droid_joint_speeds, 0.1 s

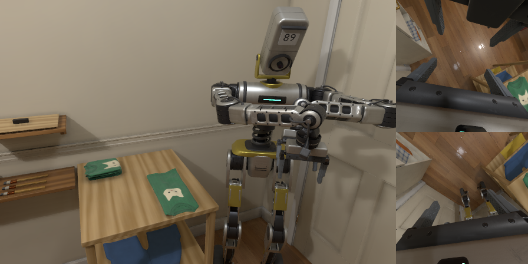R joints 91 -2 -79 57 90 -102 66, 491 43 1058, -10 1 -99, -11 -99 0, 109. L joints 93 30 -88 127 62 -91 89, 413 53 1056, 52 -7 -85, -12 -99 0, 110. Torso joints 459. Base. Camera 1256 -221 1488, -93 -8 -36, -9 100 2

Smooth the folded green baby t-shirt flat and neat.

[0.00, -0.01, 0.00, -0.02, 0.00, 0.00, -0.02, 0.01, 0.00, 0.00, 0.00, -0.01, 0.00, 0.01, -0.01, 0.00, 0.000, -0.271, 0.000, 0.00]
